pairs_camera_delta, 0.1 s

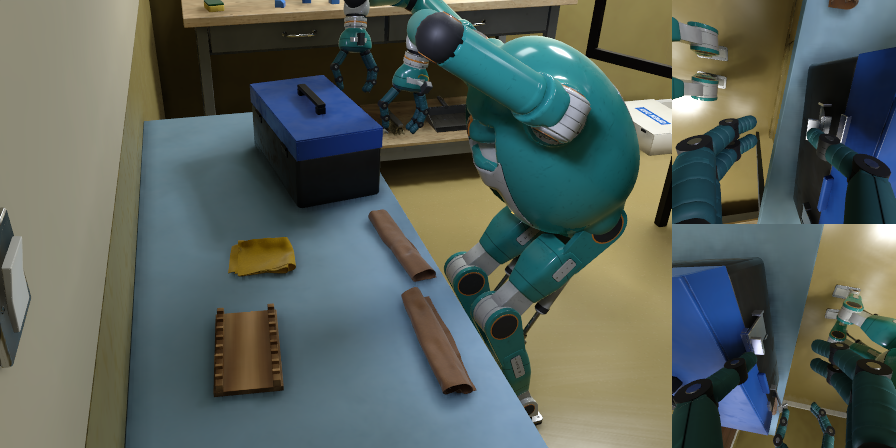R 48 -371 1860, -2 99 15, 92 -3 39, 59, tips 0 -39 146, 12 38 147, -12 37 147. L 152 -244 1697, -23 88 41, -90 -4 -43, 55, tips 0 34 145, 12 -38 147, -12 -38 147. Base. Camera 788, 0 -86 -51

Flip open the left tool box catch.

R: position x=+0 y=+0 z=+0 grip=+1 thumb thumb_x=+0 thumb_y=+0 thumb_z=+0 index index_x=+0 index_y=+0 index_z=+0 middle middle_x=+0 middle_y=+0 middle_z=+0 | L: position x=-1 y=+2 z=+0 rotation rx=+0.1 ry=+0.1 rz=-0.4 grip=+6 thumb thumb_x=+0 thumb_y=+6 thumb_z=+1 index index_x=+0 index_y=+0 index_z=+0 middle middle_x=+0 middle_y=+0 middle_z=+0 | base forward=+0 left=+0 turn_left=+0.0
